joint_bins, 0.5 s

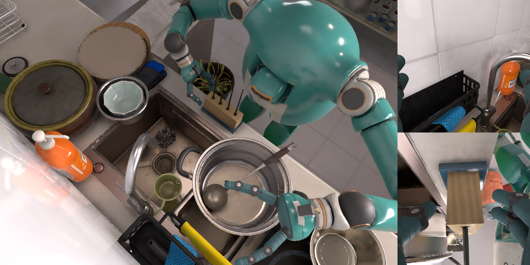R joints 12 54 -1 137 95 -86 -140, 260 -168 281, -11 67 -73, -99 -17 0, 64, tips 0 -41 146, 12 40 147, -12 40 147. L joints 47 78 -1 112 -96 35 -84, 577 260 651, 82 -57 -7, -57 -82 -3, 126, tips 0 75 145, 12 -74 147, -12 -74 147. Torso joints 458. Base. Camera 701 257 1228, -30 -30 -91, -76 64 4

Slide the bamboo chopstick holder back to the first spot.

137 120 109 134 112 132 142 120 128 129 128 128 127 128 128 127 128 128 128 128 128 128 128 128 255 128 128 128 128 128 128 128 128 128 128 128 128 128
